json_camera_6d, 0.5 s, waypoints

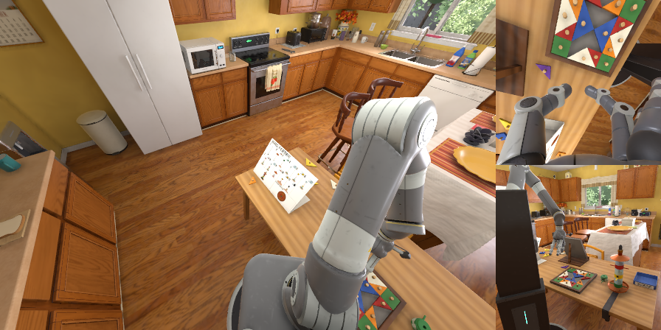R 481 370 719, -4 69 72, -67 52 -53, 23, tips 0 -24 176, 30 125 157, 0 22 178, -30 125 157. Base. Camera 1002, 0 -66 -75
{"arm": {"position": [0.481, 0.370, 0.719], "rotation": [0.743, 0.500, -0.445, -0.669, 0.519, -0.533], "gripper": 0.023, "thumb": [0.000, -0.024, 0.176], "index": [0.030, 0.125, 0.157], "middle": [0.000, 0.022, 0.178], "ring": [-0.030, 0.125, 0.157]}, "base": [0.000, 0.000, 0.000]}

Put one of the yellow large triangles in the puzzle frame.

{"arm": {"position": [0.478, 0.286, 0.729], "rotation": [0.119, 0.743, -0.659, -0.991, 0.049, -0.124], "gripper": 0.023, "thumb": [0.000, -0.024, 0.176], "index": [0.030, 0.125, 0.157], "middle": [0.000, 0.022, 0.178], "ring": [-0.030, 0.124, 0.157]}, "base": [0.000, 0.000, 0.000]}
